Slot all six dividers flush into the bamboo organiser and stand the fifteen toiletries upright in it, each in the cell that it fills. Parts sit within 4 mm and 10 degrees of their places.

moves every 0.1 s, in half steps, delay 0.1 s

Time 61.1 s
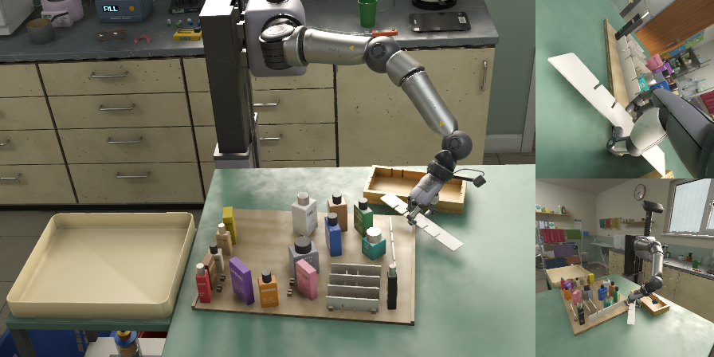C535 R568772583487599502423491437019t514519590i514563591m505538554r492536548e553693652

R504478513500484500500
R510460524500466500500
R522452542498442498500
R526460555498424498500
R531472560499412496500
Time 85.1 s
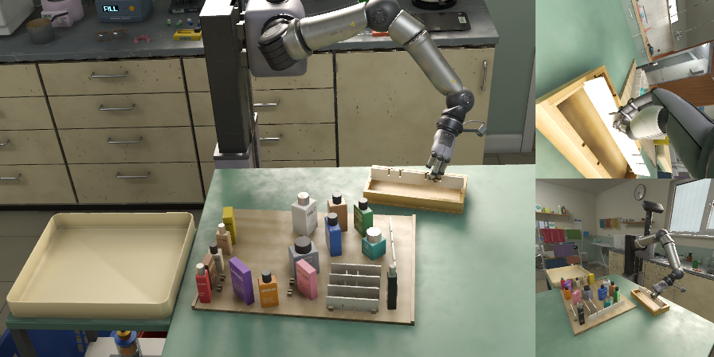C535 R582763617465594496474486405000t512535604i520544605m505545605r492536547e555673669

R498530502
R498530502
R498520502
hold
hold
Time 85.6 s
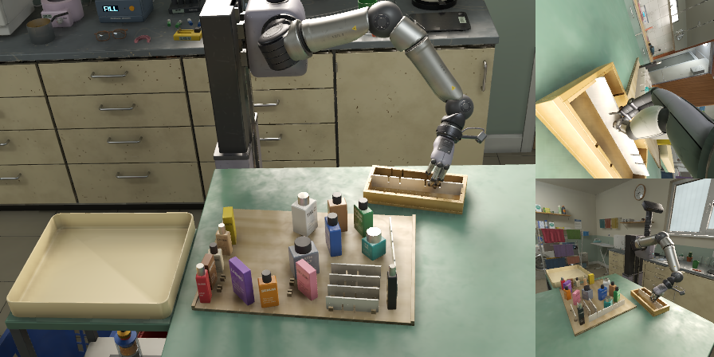C535 R582769617465594496474486405000t512535604i520544605m505545605r492536547e556677668

hold
hold
Rt504526486i497486493m499487492
Rt501509497i499495498m500495498
Rt500499500i501501500m500501500
Rt501498500i501502500m500502500
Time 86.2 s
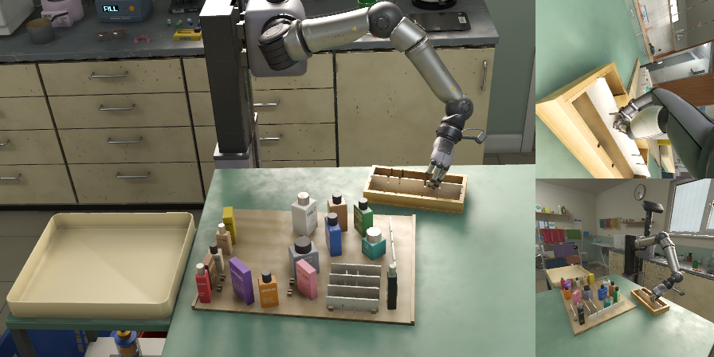C535 R582769617465594496474486405000t512535604i518545605m505545605r492536547e556678668

Rt500497500i500503500m500503500
Rt500497500i500504500m500504500
Rt500495500i501504500m500504500r500499504
Rt501496500r500498505
Rr500498505
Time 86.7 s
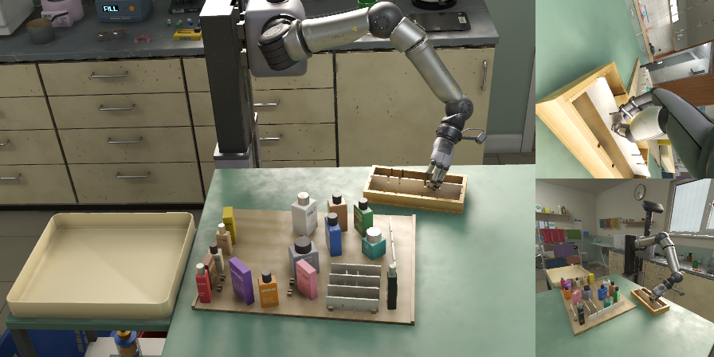C535 R582769617465594496474486405007t512530604i519550605m505550605r492535548e556678668

Ri500501500r500499504
Rr500500503
hold
R499494504r500500501
R500476502r500500501
R498454500500498500500
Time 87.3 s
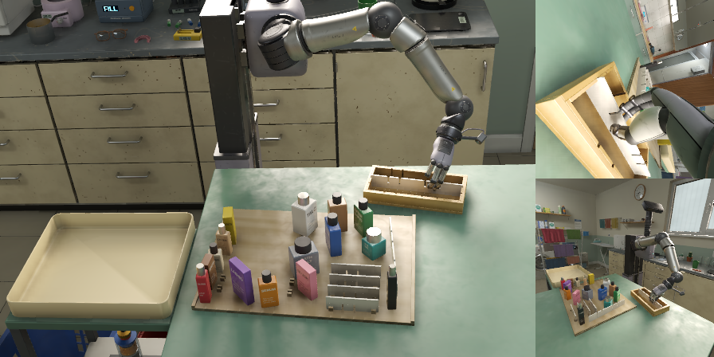C535 R582769617465594496474486405011t513528604i520552605m505551605r492534555e556678668

R492432489500490500500e478442498
R482422473500478498500e468424497
R468438446501456496500e462422494
R456462422501438494500
R445482404501422494500
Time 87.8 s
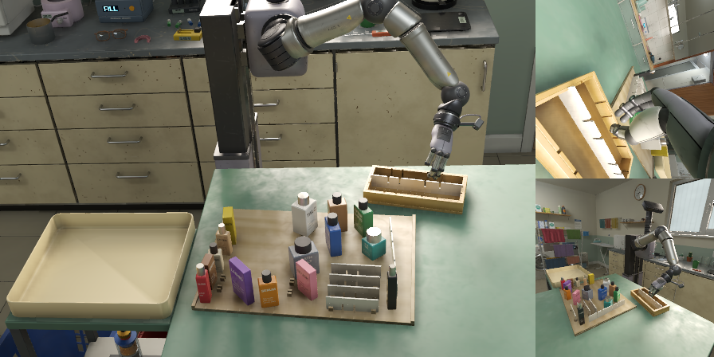C535 R580757612467594492485486402011t513528604i520552605m505551605r492534555e551666668

R440492395501414494500
R444498410505424497500
R450502433506442499500e555588576
R463500451506454499500e562626577
R477496456505458497500
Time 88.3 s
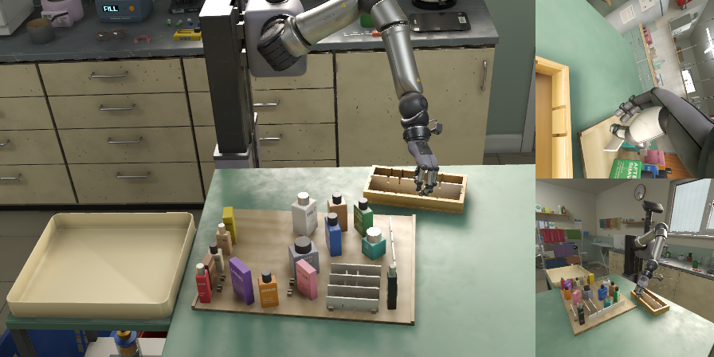C535 R569755591478595479538488408011t513528604i520552605m505551605r492534555e552665673

R478494448503450496500
R462496421503436494500
R446496396505418495500
R438494383505408495500
R436496382505406497500e435540313
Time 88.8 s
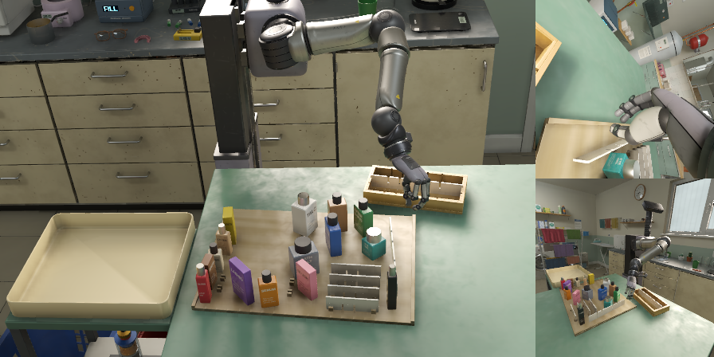C535 R562755577489596476571491430011t513528604i520552605m505551605r492534555e558686669

R438496393505414497500e413538322
R444500406506424499500e401542346
R454510424506438499500e399540374
R465516444504454499500
R479512468502472498500
